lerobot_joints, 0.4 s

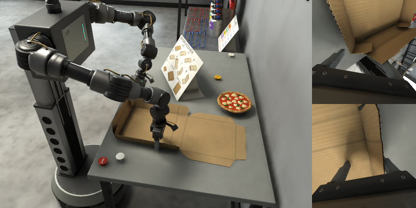R joints 76 4 -121 56 -58 3 -33, 576 -138 17, 1 -5 -100, 0 -100 5, 85. L joints 70 42 -111 111 -41 4 -57, 339 149 78, -28 -52 -81, -38 -71 59, 110. Torso joints 847. Base. Camera 781 -1054 1022, -18 76 -62, 97 23 0
{"right_j1.pos": 76.2, "right_j2.pos": 4.0, "right_j3.pos": -120.8, "right_j4.pos": 56.1, "right_j5.pos": -58.4, "right_j6.pos": 3.4, "right_j7.pos": -32.7, "right_grip.pos": 77, "left_j1.pos": 70.2, "left_j2.pos": 42.0, "left_j3.pos": -110.8, "left_j4.pos": 111.3, "left_j5.pos": -41.0, "left_j6.pos": 4.2, "left_j7.pos": -56.6, "left_grip.pos": 100, "t1.pos": 847.0, "forward.pos": 0.0, "left.pos": 0.0, "turn_left.pos": 0.0}

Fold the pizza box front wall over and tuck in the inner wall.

{"right_j1.pos": 74.8, "right_j2.pos": 1.5, "right_j3.pos": -122.1, "right_j4.pos": 52.4, "right_j5.pos": -58.7, "right_j6.pos": 3.8, "right_j7.pos": -33.1, "right_grip.pos": 61, "left_j1.pos": 72.1, "left_j2.pos": 36.1, "left_j3.pos": -110.6, "left_j4.pos": 106.3, "left_j5.pos": -44.0, "left_j6.pos": 8.1, "left_j7.pos": -58.1, "left_grip.pos": 100, "t1.pos": 846.1, "forward.pos": 0.0, "left.pos": 0.0, "turn_left.pos": 0.0}
